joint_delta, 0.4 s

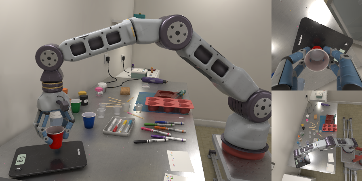R joints -23 49 60 0 71 -30, 960 277 86, -1 0 -100, 60 80 0, 33, tips 19 -24 147, 18 25 147, -18 24 147, -18 -24 147. Torso joints 357. Base. Camera 605 890 423, 15 -95 -26, -98 -17 5

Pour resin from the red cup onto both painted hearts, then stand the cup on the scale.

R499513516500472500485t500504499i500495499m500494498r500505499
